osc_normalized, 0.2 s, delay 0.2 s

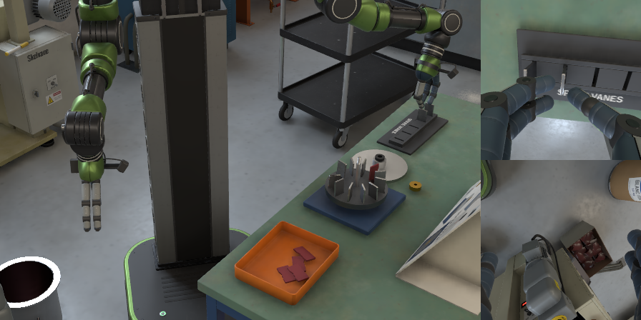R 398 -282 73, 27 -5 -96, 96 -9 27, 126, tips 0 -75 146, 12 74 147, -12 74 147. L 79 683 87, -6 7 -100, 62 -78 -9, 13, tips 0 15 145, 12 -14 147, -12 -14 147. Base. Camera 1739 -213 1084, -82 17 -55, 21 98 0

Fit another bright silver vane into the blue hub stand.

[0.000, 0.000, 0.000, 0.000, 0.000, 0.000, -1.00, 0.000, 0.000, 0.000, 0.000, 0.000, 0.000, 0.000, 0.000, 0.000, 0.003, -0.003, -0.097, 0.000, 0.000, 0.000, 0.80, 0.000, 0.000, 0.000, 0.000, 0.000, 0.000, 0.000, 0.000, 0.000, 0.000, 0.000, 0.000]
